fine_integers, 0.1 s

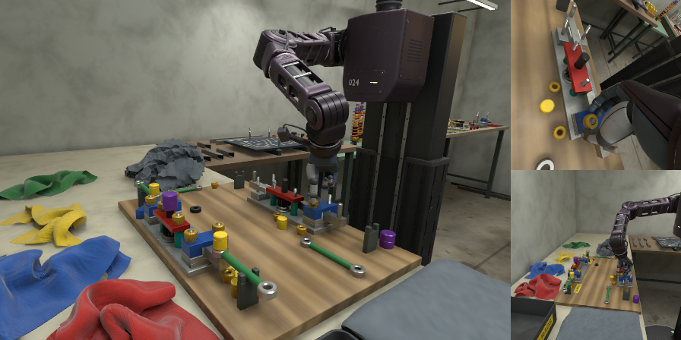R 389 97 89, 16 13 -98, -74 -64 -21, 25, tips 13 20 104, 20 58 105, 5 58 105, -9 34 55, -18 32 50. Base. Camera 879 545 319, -58 -78 -25, -81 59 3
38936,9743,8949,-26783,12339,-1319,2531,1284,2017,10434,2043,5787,10524,514,5827,10487,-869,3396,5515,-1830,3248,4963,0,0,0

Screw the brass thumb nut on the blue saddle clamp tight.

38939,9828,8913,-26652,12441,-1269,1934,1284,2517,10434,1943,5287,10524,514,5428,10487,-872,3345,5555,-1817,3305,5008,-2,1,-1
